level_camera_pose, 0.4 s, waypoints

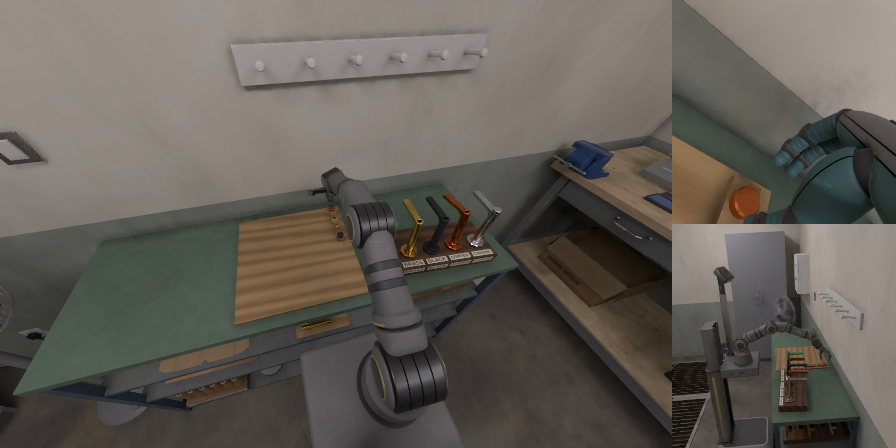R -21 621 700, 0 100 0, 1 0 100, 43, tips 13 12 105, 18 67 106, 3 67 106. Base. Camera 688, 0 73 68, 100 0 0
R495655425500600500501500600043t500500500i500500500m500500500 B500500500

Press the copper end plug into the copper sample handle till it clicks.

R495659425500600500501500600030t500507500i500495500m500494500
